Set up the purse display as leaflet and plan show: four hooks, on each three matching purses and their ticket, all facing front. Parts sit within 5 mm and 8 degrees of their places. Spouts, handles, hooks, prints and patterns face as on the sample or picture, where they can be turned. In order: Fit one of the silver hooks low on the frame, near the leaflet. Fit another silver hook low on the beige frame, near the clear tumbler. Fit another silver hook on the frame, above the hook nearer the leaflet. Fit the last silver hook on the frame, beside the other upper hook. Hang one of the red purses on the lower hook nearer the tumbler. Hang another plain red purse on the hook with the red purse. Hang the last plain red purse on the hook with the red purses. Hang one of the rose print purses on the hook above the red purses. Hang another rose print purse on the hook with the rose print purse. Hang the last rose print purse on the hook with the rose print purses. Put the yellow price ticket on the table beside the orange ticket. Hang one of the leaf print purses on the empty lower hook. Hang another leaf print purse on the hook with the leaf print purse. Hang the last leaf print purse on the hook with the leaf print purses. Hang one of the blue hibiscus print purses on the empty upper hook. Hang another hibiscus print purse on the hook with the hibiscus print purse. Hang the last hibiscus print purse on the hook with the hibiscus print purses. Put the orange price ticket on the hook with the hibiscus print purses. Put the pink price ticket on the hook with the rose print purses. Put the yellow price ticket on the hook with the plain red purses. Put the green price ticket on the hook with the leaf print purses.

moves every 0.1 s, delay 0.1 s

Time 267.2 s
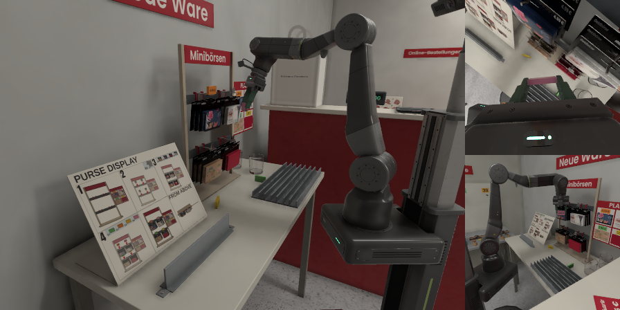C517 R514532545461592494481498598055e595471476

R496472524500518500500
R497473524500518500500
R497473524500518501500
R497472524500518501500
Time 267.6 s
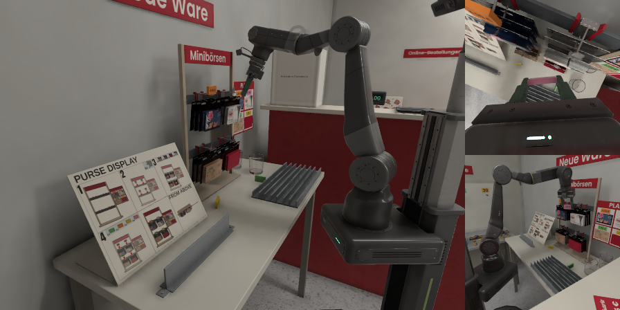C517 R512520556461592504509499600055e592473480

R495474523500519500500
R492478522500519500500
R485485520500518501500
R480491517500516501500
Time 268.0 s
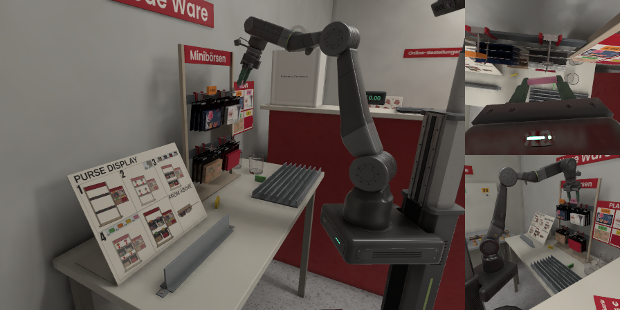C517 R508511567463592515536500593055e585476486

R483497512500512500500
R489499506500507500500
R495499502500503501500
hold
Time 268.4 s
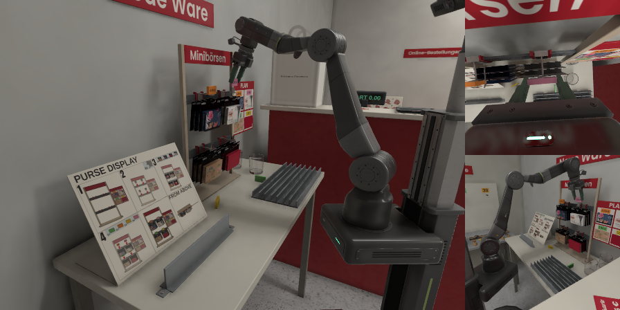C517 R502511571465592519548500588055e579479490

hold
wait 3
R502498498
R502498497
hold
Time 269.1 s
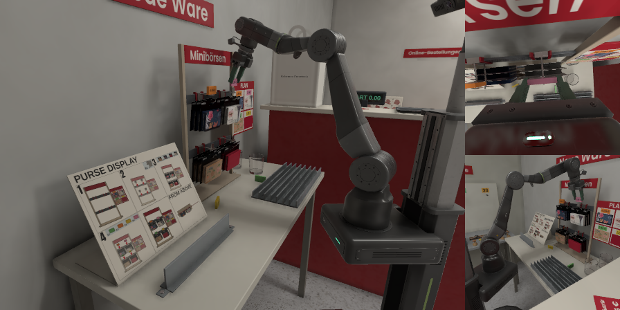C517 R502510571465592519548500588055e580479489

hold
hold
R501500499
R501501499501501500500
R501503499501501501500
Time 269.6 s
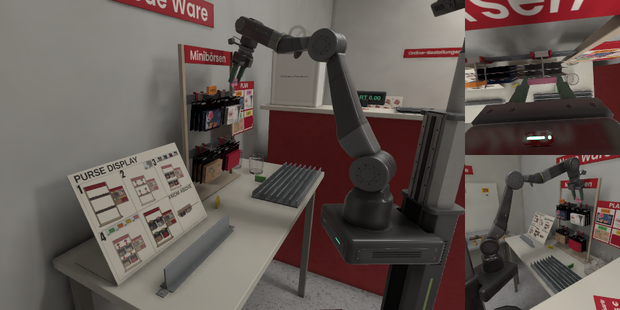C517 R502511571465592519548500588055e580479489

R501505499
R501506499
R501506499
R500507499
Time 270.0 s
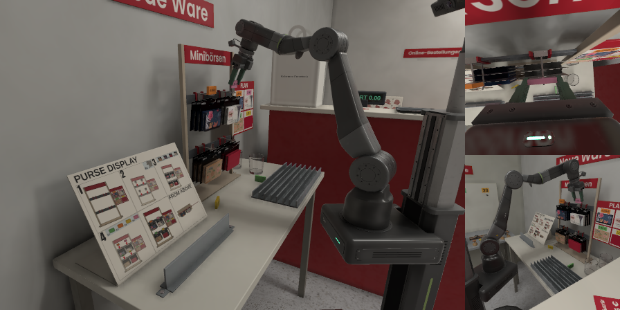C517 R502514571465591520548500588055e581478488

R500506499
R500506499
R500506498
R500504498
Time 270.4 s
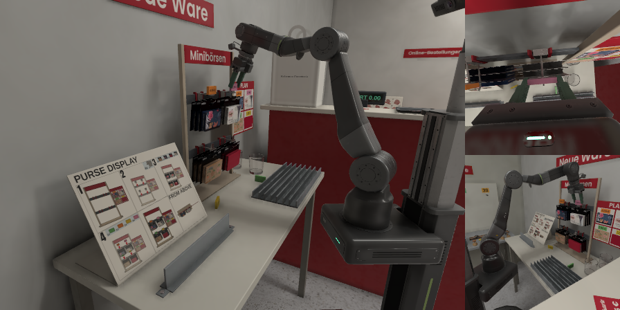C517 R502517571465591520548500588055e581478488

R500502499
hold
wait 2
R501499499500500501514
hold
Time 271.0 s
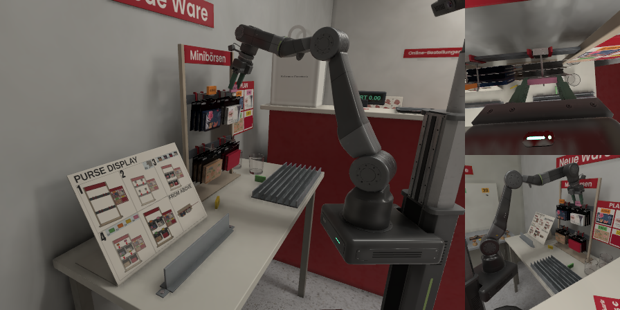C517 R502517571465591520548500588055e581478488

hold
hold
R501499498
hold
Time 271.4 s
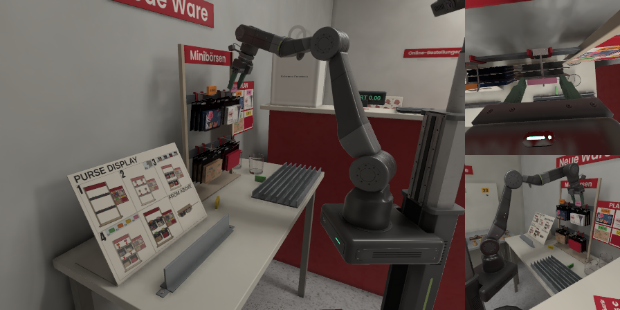C517 R502517571464591519548500588069e581478488

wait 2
R502495498
R506490496
R514486492500499500500
R520486487501498501507
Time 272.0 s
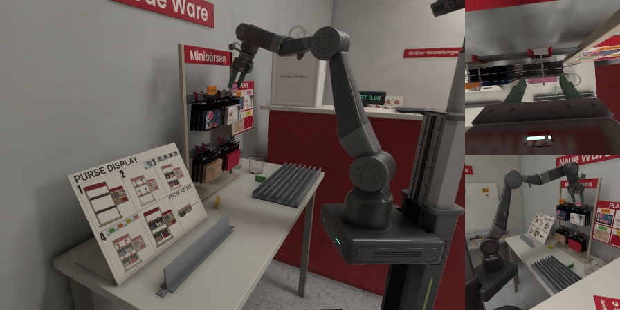C517 R504515570464591519548500588069e583477486

R522498481501496502500
R518514477501495503500
R507531477501495504500
R497541476501494504500
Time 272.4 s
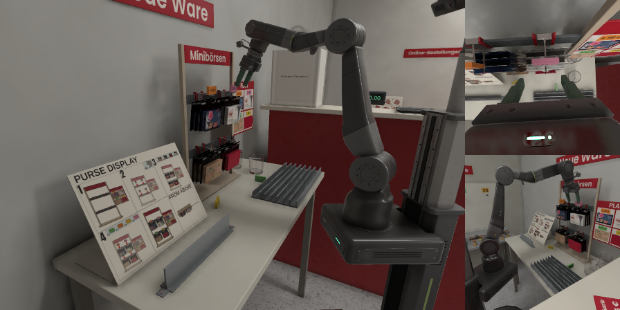C517 R511517562459589519543501590076e594472478

R492546476501494504500
R490547476501494504500
R490547476502494503500
R490547476502495503500
